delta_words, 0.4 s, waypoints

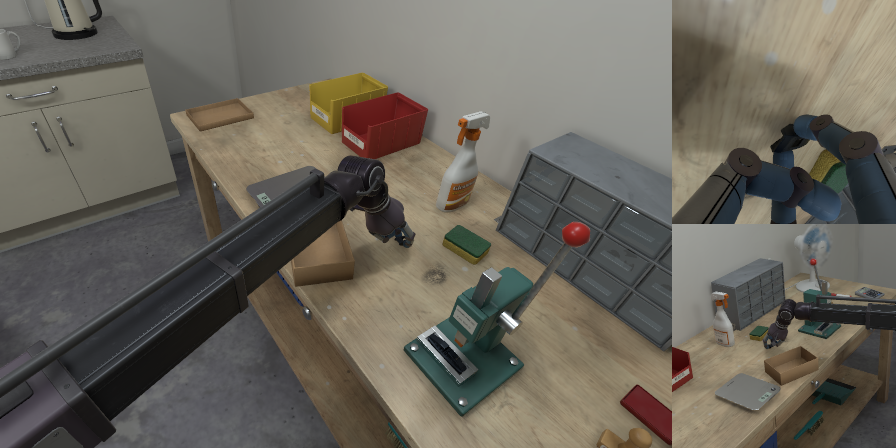R 172 642 669, 44 87 21, 78 -49 38, 28, tips 0 29 102, 16 8 150, -17 9 151. Camera 673, 3 67 75, 100 -4 0

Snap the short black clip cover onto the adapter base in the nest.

R right 24 up 16 near 77 tipaway 1 cw 29 tipright 7 close 15t500500500i497499499m503499499
